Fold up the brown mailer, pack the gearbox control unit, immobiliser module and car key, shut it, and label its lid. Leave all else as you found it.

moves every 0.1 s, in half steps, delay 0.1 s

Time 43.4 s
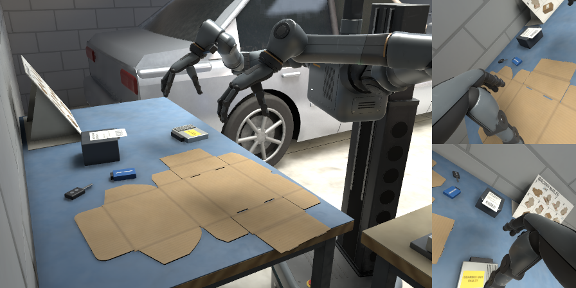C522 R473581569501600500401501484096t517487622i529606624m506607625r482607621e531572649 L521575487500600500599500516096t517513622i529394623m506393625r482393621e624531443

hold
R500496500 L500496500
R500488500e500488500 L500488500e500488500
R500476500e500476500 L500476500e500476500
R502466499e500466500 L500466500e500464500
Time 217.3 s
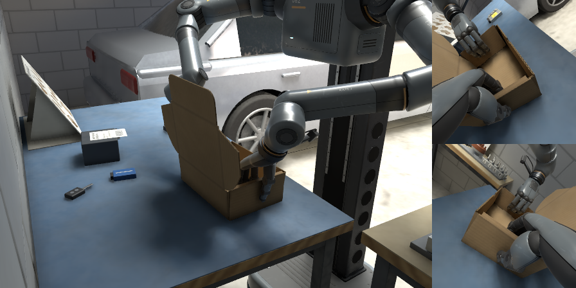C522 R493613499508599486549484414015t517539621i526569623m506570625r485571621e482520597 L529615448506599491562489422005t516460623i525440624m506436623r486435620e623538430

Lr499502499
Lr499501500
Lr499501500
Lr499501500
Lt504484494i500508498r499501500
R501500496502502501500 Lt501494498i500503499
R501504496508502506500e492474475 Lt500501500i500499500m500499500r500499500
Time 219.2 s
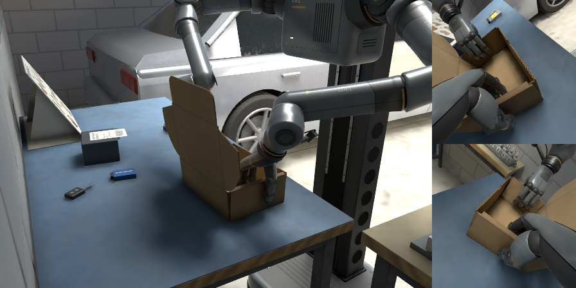C522 R494615499498600503550503413004t517545621i525565623m506565624r486566620e480509585 L529615449506599491562489422034t517478624i526428625m506426624r485426621e622538430

hold
L499502496i500502499
L499504496m500501500
L499502496i500502499
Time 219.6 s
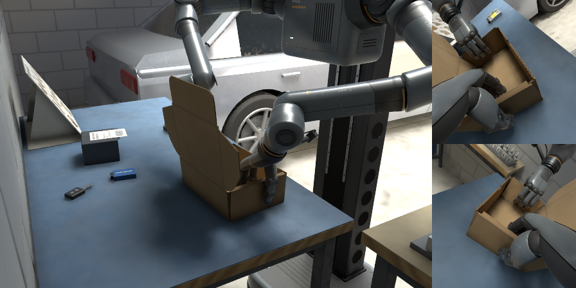C522 R494615499498600503550503413004t517545621i525565623m506565624r486566620e480509585 L529616449506599491562489422033t517477624i526429625m506427625r485426621e622538430

hold
Rt504519491r500494498 Lm500501499
hold
L497500497497500505500t499495499i500499500m500502499r501506500
L496500493493502517500t499495500m500501500r501511500
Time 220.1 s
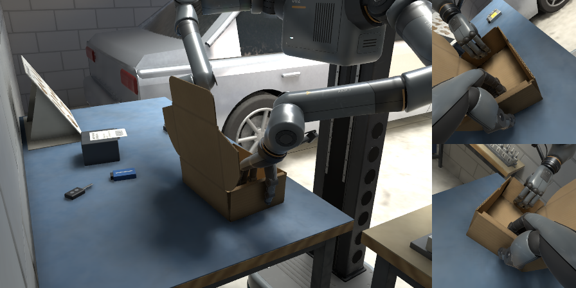C522 R494615499498600503550503413004t517545621i525565623m506565624r486566620e480509585 L529616449506599491562489422032t517477624i526430624m506427625r485426621e622538430

L495498491489504526500t500495500r500501500
L493496492488504529500t500497500i500499500m500499500r500498499
L493496490488504529500t500499500m500501500r500500499
L493498490487504527500t501495499i500503500m500503500r500502499
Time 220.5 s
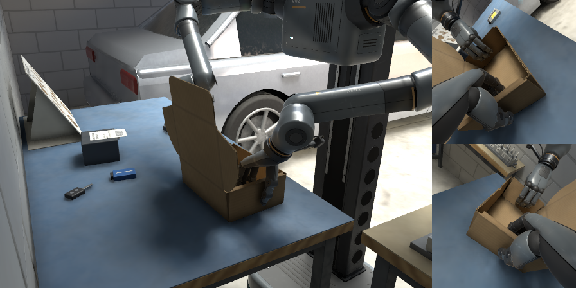C522 R494615498498600503550503413004t518545621i525565623m506565624r486565620e480509585 L527615447490598484561494421027t517472624i526429624m506428625r485429622e628538431

Rt503518491 L491498490485504527500t501487496i499509499m500506499
L493498490486504529500t502479493i499513497m500507498r500503499
Rt503519492i500490497m500487495 L493496492488504529500t502480492i499513496m500507497r500503499
L492496494488504529500t502482493i499511497m500506498
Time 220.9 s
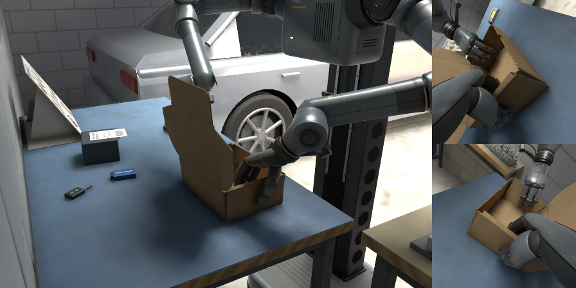C522 R494615498498600503550503413004t518545621i525565623m506565624r486564620e480509585 L525614445469592476560499420014t517464622i525434624m506432624r485431620e635537432

L488496495488504529500r500502500
Rt503521490 L488498495486504529500
L490502495489504524500i499507498m500505499
L495508497t502486495r500503499
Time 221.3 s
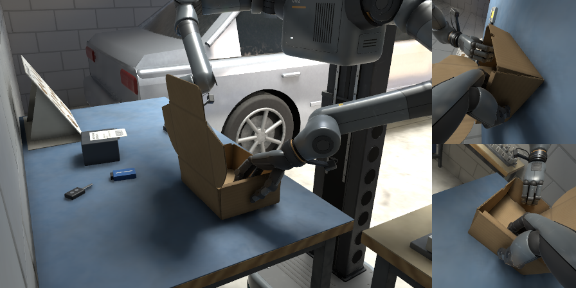C522 R493615498498600503550503413003t518544622i525564623m506563623r486562619e480509585 L523613443449580469557504418005t517459620i525439623m506435623r486432620e640538435

L498512499
L498512499m500506498
L496510501t502487495r500502500
Lt502490497i500505499m500505499
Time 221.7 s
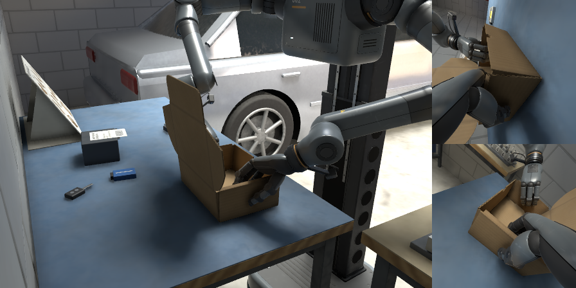C522 R493615498498600503550503413003t518544621i525565623m506563623r486562619e480509585 L522615443445577468555505417005t517459621i525439623m506436623r486433620e641539436

L498502501t502492498i500504500m500504499r500501500
Lt502493498i500502500m500503499
Lt501496499i500501500m500502499
Lt502489496i500504499m500504498r500502500
L498508501t503478490i499510496m500507496r500503499
L498512501t504474487i499513495m500509496r500504499
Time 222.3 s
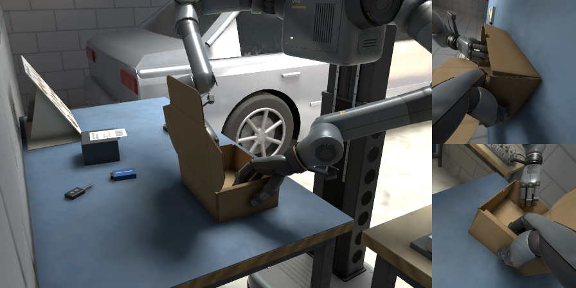C522 R493615498498600503550503413003t518544621i525565623m506563623r486562619e480509585 L522615443444577468555505417006t517461622i525440623m506437624r486434620e640540436

L498514501t505473487i499513495m500509496r500504499
L498516501
L500520500
L500522500t506474487
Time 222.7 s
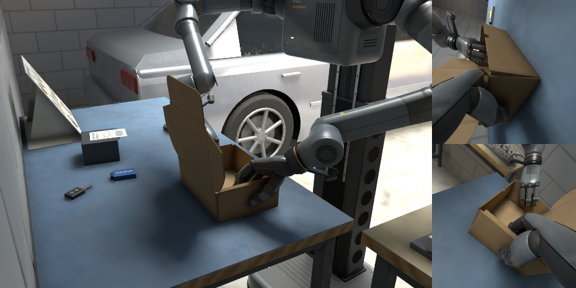C522 R494615498498600503550503413003t518544621i525565623m506563623r486562619e480509585 L522615443444576468555505417004t516460621i525441623m506438623r486435620e640540436

Rt502520491r500497499 Lt506473486i499514494m500508497
hold
hold
L498524499
L498528499
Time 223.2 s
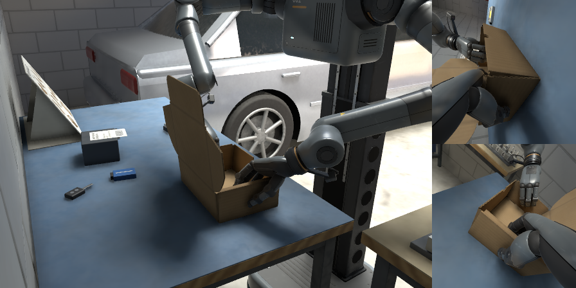C522 R494615498498600503550503413003t517544621i525565623m506563623r486562619e480509585 L522616443443576468555506417003t515459621i525441623m506438623r486435620e640540436

L499532498
L499534498
L498534499
hold
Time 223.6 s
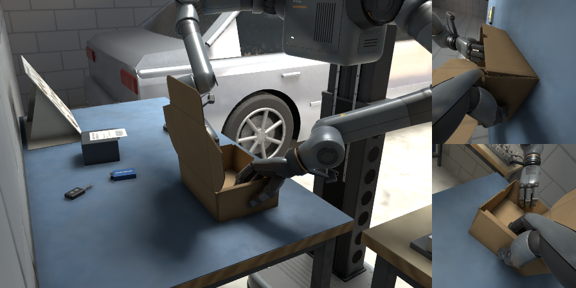C522 R494615498498600502550503413003t517544621i525565623m506563623r486562619e480510584 L522616443443575467555506417003t514459621i525441623m506438623r486435620e640540436

hold
hold
Lt507478490i499510496m500506498r500503500
Lt506482493i499508498m500505499r500502500
Lt506484494i499507498m500504499
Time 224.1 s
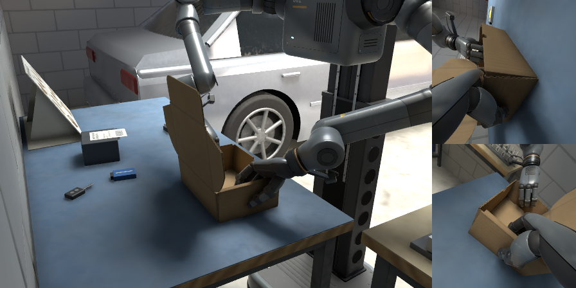C522 R494615498498600502549503413003t517544621i525565623m506563623r486562619e480510584 L522617443443575468555506417003t513459621i525441622m506438623r486435621e640541436

L498528499t506486495i500506498
Lt506487496i500505499m500503500
Lt506488496i500504499
Lt506488496
